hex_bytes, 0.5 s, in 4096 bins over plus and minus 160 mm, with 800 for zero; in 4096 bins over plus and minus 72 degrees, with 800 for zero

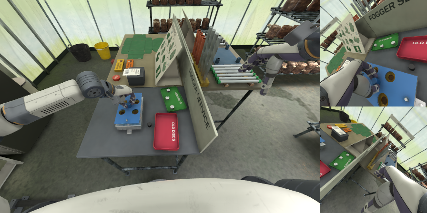R 307 244 306, 0 100 0, -10 0 99, 96, tips 15 -12 123, 21 106 124, 4 106 125, -13 107 122, -28 104 102. L -163 459 374, 0 100 0, -61 0 -80, 18, tips 15 -30 125, 24 -63 125, 6 -62 126, -10 -41 66, -21 -40 59. Base. Head -6 52. Camera 555, 0 79 61, 100 0 0

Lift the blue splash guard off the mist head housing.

8008008008008008000008008008008008008008008008008008008008008008008017FE7DC800800800FE980C7857D57F68427F18018067E88017FD7E08028007DA800800800800800
